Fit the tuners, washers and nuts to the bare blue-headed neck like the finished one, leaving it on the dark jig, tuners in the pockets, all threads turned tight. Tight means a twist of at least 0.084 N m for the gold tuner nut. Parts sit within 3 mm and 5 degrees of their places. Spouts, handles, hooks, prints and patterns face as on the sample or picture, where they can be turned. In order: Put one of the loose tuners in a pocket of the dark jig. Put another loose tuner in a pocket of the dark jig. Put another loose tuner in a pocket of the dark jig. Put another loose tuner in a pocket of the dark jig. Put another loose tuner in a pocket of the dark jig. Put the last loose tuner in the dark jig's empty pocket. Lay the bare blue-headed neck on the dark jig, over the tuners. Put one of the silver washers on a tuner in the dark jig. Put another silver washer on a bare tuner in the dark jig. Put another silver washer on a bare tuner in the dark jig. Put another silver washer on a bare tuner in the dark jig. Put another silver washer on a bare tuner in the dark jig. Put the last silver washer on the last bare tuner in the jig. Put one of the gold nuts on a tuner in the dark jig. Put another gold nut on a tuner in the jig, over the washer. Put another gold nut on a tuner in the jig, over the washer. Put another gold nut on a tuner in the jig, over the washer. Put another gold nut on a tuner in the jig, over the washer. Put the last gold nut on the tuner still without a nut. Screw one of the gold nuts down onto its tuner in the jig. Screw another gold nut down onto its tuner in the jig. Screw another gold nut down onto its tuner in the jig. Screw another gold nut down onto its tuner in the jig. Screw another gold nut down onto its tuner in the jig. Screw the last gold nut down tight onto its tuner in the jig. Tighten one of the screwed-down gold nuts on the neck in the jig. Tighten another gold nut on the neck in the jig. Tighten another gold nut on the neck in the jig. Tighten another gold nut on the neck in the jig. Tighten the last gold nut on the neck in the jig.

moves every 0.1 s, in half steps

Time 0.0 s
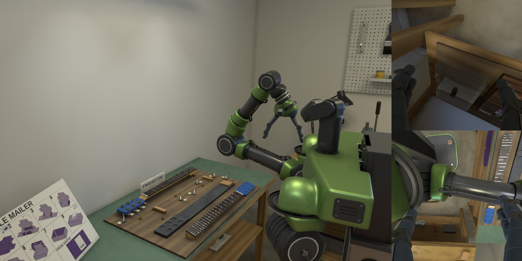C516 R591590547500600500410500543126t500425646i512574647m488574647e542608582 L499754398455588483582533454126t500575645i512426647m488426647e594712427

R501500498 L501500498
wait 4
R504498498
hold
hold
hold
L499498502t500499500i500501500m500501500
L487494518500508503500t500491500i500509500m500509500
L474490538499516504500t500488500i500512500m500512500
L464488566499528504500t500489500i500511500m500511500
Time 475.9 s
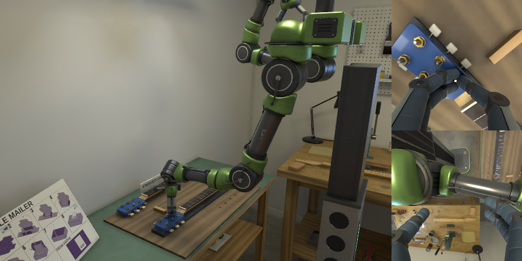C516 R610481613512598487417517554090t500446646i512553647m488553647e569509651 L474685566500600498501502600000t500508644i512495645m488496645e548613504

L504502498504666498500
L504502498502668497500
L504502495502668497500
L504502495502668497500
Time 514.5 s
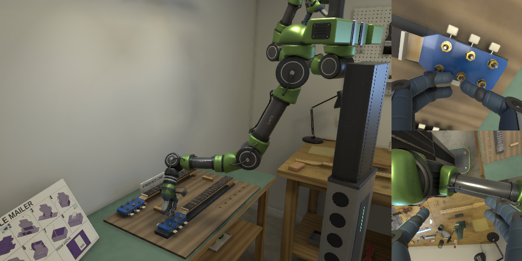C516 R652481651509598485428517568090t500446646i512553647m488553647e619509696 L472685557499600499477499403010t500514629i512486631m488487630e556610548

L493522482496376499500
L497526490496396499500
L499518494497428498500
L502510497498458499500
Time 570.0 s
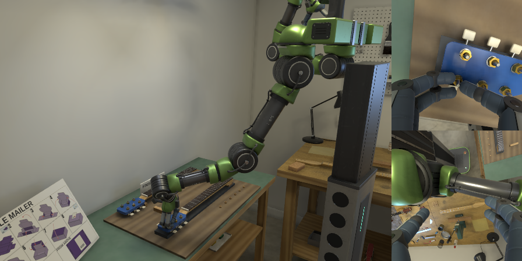C516 R651481651510598485428517568090t500446646i512553647m488553647e619509696 L475690541502600503541497591002t500511628i512490631m488493629e549607532

Lt500497498i500504498
Lt500499500
hold
Lt500498500i500505498m500501500
Lt500499500
hold
Li500505497
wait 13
L503500500500502500500
L503500500500508500500
L503500500500516500500
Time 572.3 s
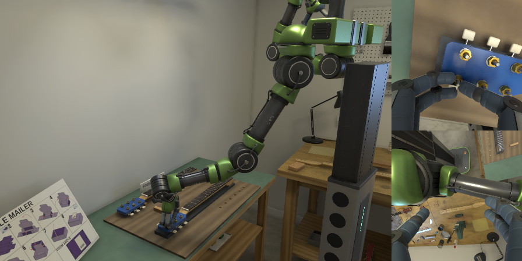C516 R652481651510598485428517568090t500446646i512553647m488553647e619509696 L475690541502600503542496591002t500511629i512490631m488494629e548606532

L503500500500520500500
L503500500500522500500
L501500498500524500500
L500500500500524500500
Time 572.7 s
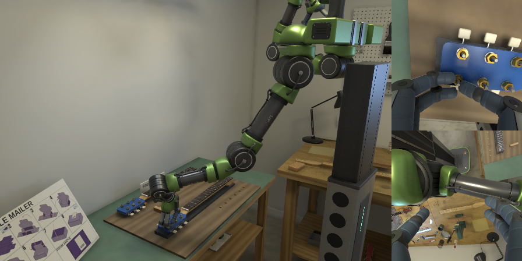C516 R651481651510598485428517568090t500446646i512553647m488553647e619509696 L475690541502600503552496586002t500511628i512489631m488494629e546605532

L500500500500524500500
L502500501500524500500
L501500498500524500500
L503500500500524500500
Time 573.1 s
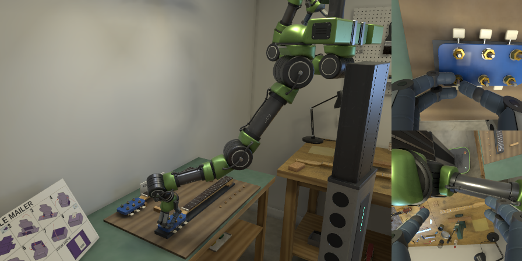C516 R652481651510598485428517568090t500446646i512553647m488553647e619509696 L475690541502600503562496578002t500511628i512490631m488494629e543604532

L503500500500524500500t500498499i500504498
L503500500500524500500
L501500498500522500500t500497499i500505498
L501500498500522500500
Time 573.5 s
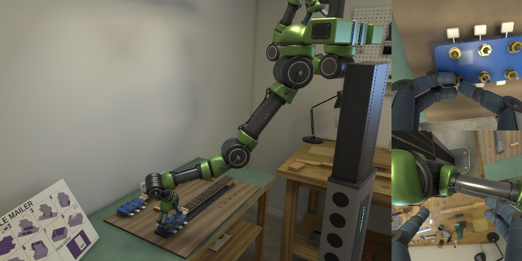C516 R652481651510598485428517568090t500446646i512553647m488553647e619509696 L475690540503600503571496570001t500510628i512489631m488494629e541602533

L500500500500524500500t500496498i500506497m500501499
L500500500499524502500
L500500500499524502500t500495498i500507497m500502499
L501500498500522500500
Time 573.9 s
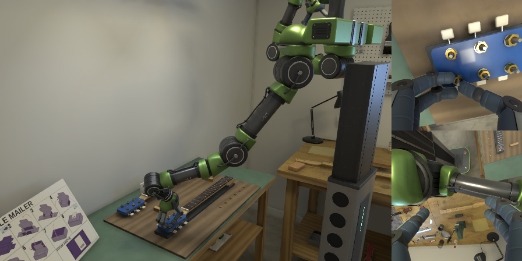C516 R652481651509598485428517568090t500446646i512553647m488553647e619509696 L475690540503600502580496561001t500510628i512489631m488495628e539601533

L501500498500516500500t500494497i500508496m500502499
L501500498500512500500t500493496i500509495m500502499
L501500498500508500500
L501500498500508500500t500492495i500510494m500502499
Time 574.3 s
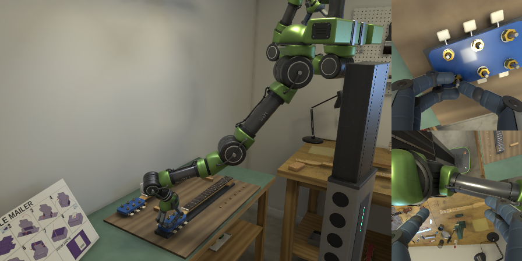C516 R652481651510598485428517568090t500446646i512553647m488553647e619509696 L475690540503600502584496554000t500510628i512488632m488497627e537600534

hold
L501500498500506500500t500491495i500512494m500502499
hold
hold
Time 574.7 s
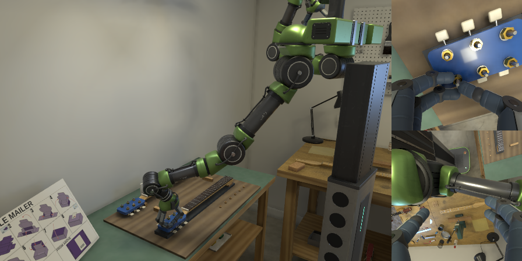C516 R652481651509598485428517568090t500446646i512553647m488553647e619509696 L475690540504600502585496552000t500510628i512488632m488499627e537599534

Lt500490494i500513493m500502499
hold
Lt500489493i500514492m500503499
hold
Lt500493495i500509495m500501499
Lt500499500i500502500m500499500
Lt500501500i500499500m500498500
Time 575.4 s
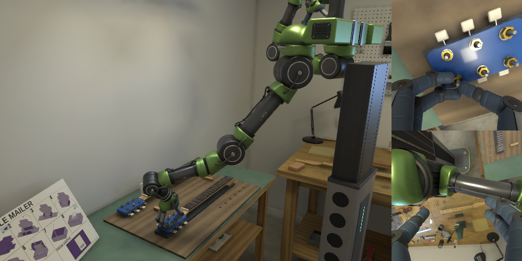C516 R652481651510598485428517568090t500446646i512553647m488553647e619509696 L475690540504600502586496551000t500510628i512488632m488500627e537599534

Lt500503500i500497500m500497500
Lt500504500i500496500m500496500
Li500497500m500497500
Li500499500
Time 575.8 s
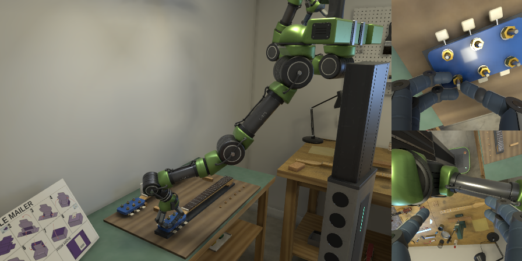C516 R651481651510598485428517568090t500446646i512553647m488553647e619509696 L475690540504600502586496551007t500514628i512485632m488496627e536599534

hold
L503498500499496502500
L504498501499484502500
L504498501499464502500
L503498502502432501500
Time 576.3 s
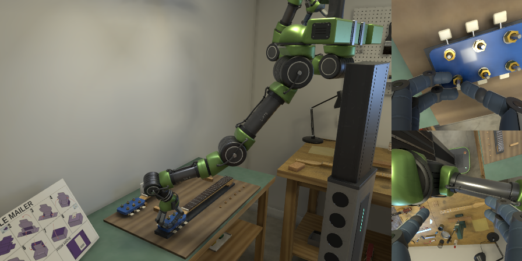C516 R651481651510598485428517568090t500446646i512553647m488553647e619509696 L475690540503600502580497560007t500514628i512485632m488496627e538600534

L505498504502404501500
L508498503502384501500
L508498503500376500500
L506498505500374500500
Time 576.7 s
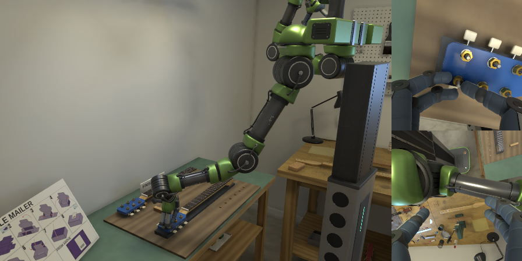C516 R652481651510598485428517568090t500446646i512553647m488553647e619509696 L475690541501600502531497595007t500514628i512485632m488496627e549607532

L505498506503388500500
L505496506503424500500
L503498502502460501500
L502498501t500499501i500501500m500494502
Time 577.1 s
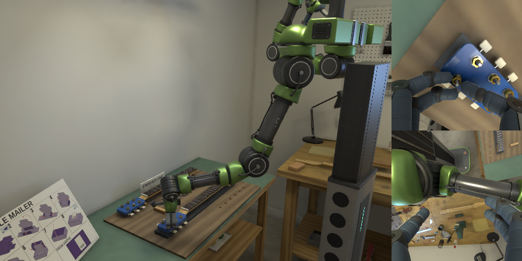C516 R652481651510598485428517568090t500446646i512553647m488553647e618509696 L475690542500600503491497599007t500514628i512485632m488495627e559611533

Li500501499m500493503
Lt500500501i500502499m500493503
hold
Lt500496500i500506499m500503501
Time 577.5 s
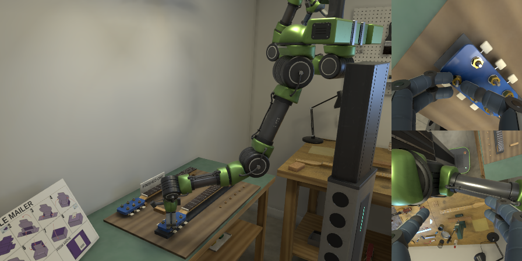C516 R651481651510598485428517568090t500446646i512553647m488553647e618509696 L475690542500600503490497599009t500514629i512487631m488488630e560612533

Lm500504501
Lt500498501i500502500
Lt500501500i500500499m500505500
Lt500498498i500503498m500501499
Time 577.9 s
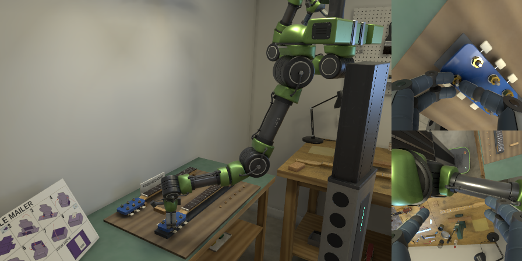C516 R652481651509598485428517568090t500446646i512553647m488553647e619509696 L475690542500600503490497599004t500512630i512488631m488494631e560612533

Lt500492495i500507496m500504497
Lt500487492i500511494m500507495
Lt500487492i500513493m500508495
hold
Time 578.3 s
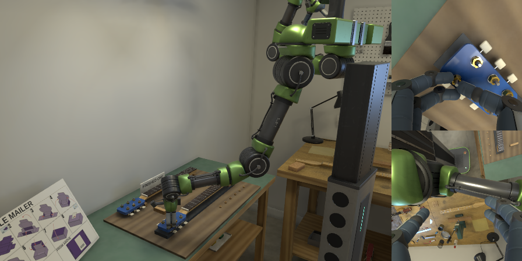C516 R652481651510598485428517568090t500446646i512553647m488553647e619509696 L475690542500600503490497599000t500509628i512487631m488500626e560612533

Li500515492
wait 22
L502500497502502501500
L502500497500508500500
L502500497500516500500
L502500497500520500500
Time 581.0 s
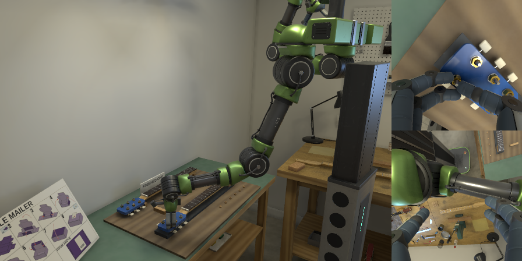C516 R652481651509598485428517568090t500446646i512553647m488553647e619509696 L475690542499600503493497600000t500509628i512487631m488500626e560612533

L502500497500522500500
L502500497501518498500
L502500497501514498500
L502500497501510498500
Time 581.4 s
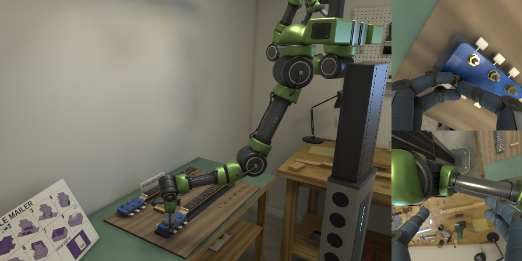C516 R651481651510598485428517568090t500446646i512553647m488553647e619509696 L475690542500600503503497600000t500509628i512488631m488500626e557611532

L502500497500508500500
L502500497500508500500
L502500497500510500500
L504500495500514500500
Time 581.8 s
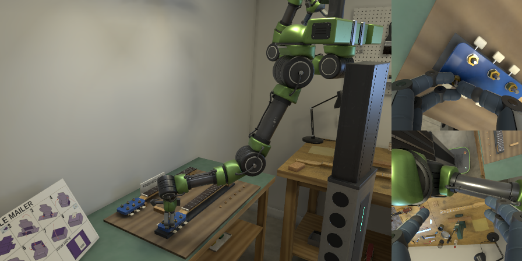C516 R652481651509598485428517568090t500446646i512553647m488553647e619509696 L475690542500600503507497600000t500509628i512488631m488500626e556610532

L504500495500518500500
L504500495500522500500
L504500495500522500500
L504500495500524500500
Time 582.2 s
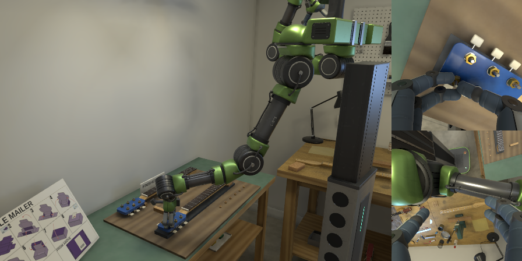C516 R651481651510598485428517568090t500446646i512553647m488553647e619509696 L475690542500600503518497598000t500509628i512488631m488500626e554609532

L504500495500524500500
L504500495501524498500
L505500494501524498500
L505500494501524498500
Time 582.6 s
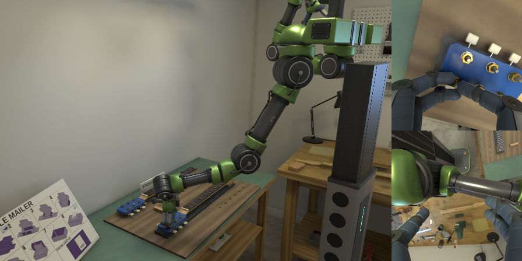C516 R652481651510598485428517568090t500446646i512553647m488553647e619509696 L475690542501600503530496595000t500509628i512489631m488500626e551608532

L505500494500524500500t500488492
L505500494500522500500
L505500494500522500500
L505500494500524500500
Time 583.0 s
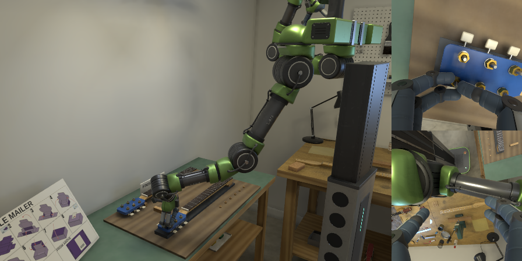C516 R651481651510598485428517568090t500446646i512553647m488553647e619509696 L475690542501600503541496591000t500509628i512489631m488500626e549607532

L505500494500522500500
L505500494500520500500
L505500494500516500500
L505500494500514500500
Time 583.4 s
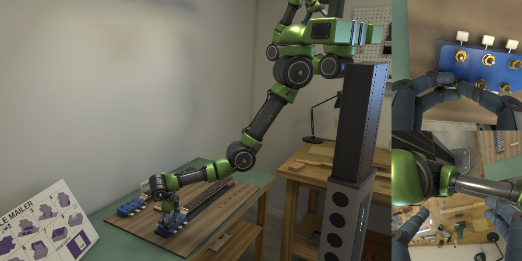C516 R652481651509598485428517568090t500446646i512553647m488553647e619509696 L475690541501600503551497586000t500509628i512489631m488500626e546605532

L505500494498512499500
L505500494498510499500
L505500494501510498500
hold
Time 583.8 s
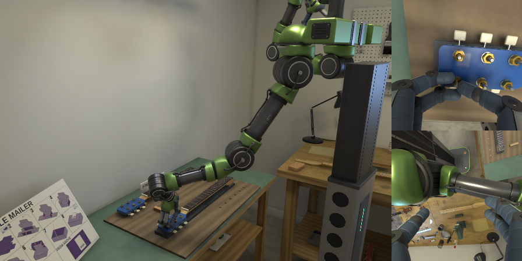C516 R652481651510598485428517568090t500446646i512553647m488553647e619509696 L475690541502600503556497583000t500509628i512488631m488500626e545605532

hold
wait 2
L501498498500500500500
hold
hold
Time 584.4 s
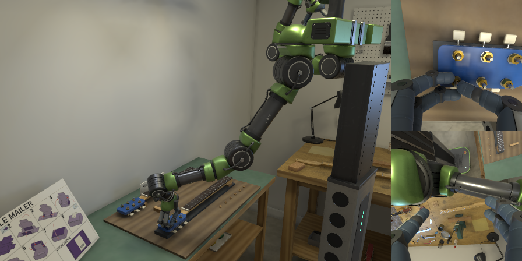C516 R652481651510598485428517568090t500446646i512553647m488553647e619509696 L475690541502600503557496582000t500509628i512488631m488500626e545604532

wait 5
Lt500490494i500512493m500502499
Lt500496498i500505498m500501500
Lt500501500i500499500m500499500
Lt500502500i500498500m500498500
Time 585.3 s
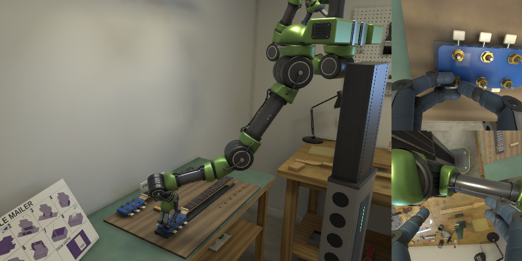C516 R652481651510598485428517568090t500446646i512553647m488553647e619509696 L475690541502600503557496582000t500510628i512488632m488499627e545604532

Lt500504500i500496500m500496500
Li500497500
Li500499500
Lm500494501
